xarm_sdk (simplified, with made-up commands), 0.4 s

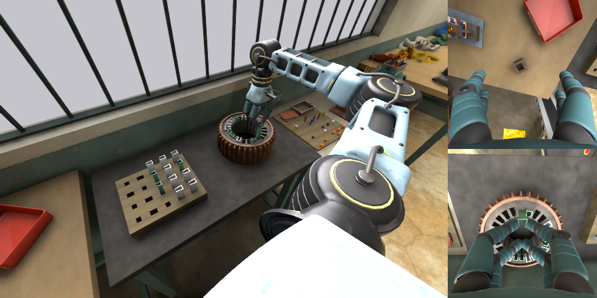R 371 -544 177, -5 5 -100, 27 96 4, 8, tips 19 -11 131, 19 12 132, -19 5 130, -19 -6 130. L 510 294 287, 0 0 -100, 0 -100 0, 112, tips 19 66 131, 19 -66 131, -19 -66 131, -19 66 131. Base. Head -49 46. Camera 105 -61 589, 45 -52 -72, -75 -66 0
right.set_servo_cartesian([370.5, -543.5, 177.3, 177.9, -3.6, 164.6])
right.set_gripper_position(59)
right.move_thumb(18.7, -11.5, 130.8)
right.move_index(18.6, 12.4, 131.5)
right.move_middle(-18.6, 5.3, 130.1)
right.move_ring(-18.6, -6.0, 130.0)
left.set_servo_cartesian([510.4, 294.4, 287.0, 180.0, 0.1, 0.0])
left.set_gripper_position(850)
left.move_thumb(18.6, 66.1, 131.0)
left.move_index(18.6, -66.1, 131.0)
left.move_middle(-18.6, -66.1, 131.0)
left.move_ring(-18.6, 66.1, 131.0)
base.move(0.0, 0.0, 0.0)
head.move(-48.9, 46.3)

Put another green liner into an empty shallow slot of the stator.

right.set_servo_cartesian([370.5, -543.2, 150.3, 177.9, -3.5, 164.6])
right.set_gripper_position(0)
right.move_thumb(18.7, -1.0, 126.3)
right.move_index(18.6, -4.6, 123.9)
right.move_middle(-18.6, -6.4, 123.9)
right.move_ring(-18.6, 6.1, 123.8)
left.set_servo_cartesian([510.6, 294.4, 287.0, 180.0, 0.1, 0.0])
base.move(0.1, 0.0, 0.0)
head.move(-48.7, 46.3)
